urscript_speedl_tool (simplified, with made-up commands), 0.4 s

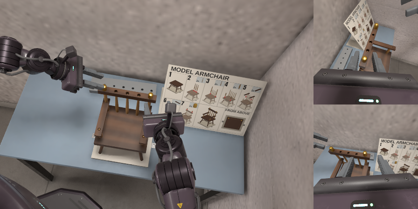R 82 752 362, -10 53 84, 99 -1 12, 60. L -108 793 464, 80 60 9, 12 -1 -99, 32. Base. Camera 1191, 9 89 44, 99 -10 0

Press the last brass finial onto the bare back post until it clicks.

right: speedl(in_tool([-0.010, 0.004, -0.043, 0.00, 0.00, 0.00]), a=5)
right: rq_move(115)
left: speedl(in_tool([0.000, 0.000, 0.001, 0.00, 0.00, 0.00]), a=5)
left: rq_move(180)
set_base([0.000, 0.000, 0.000])
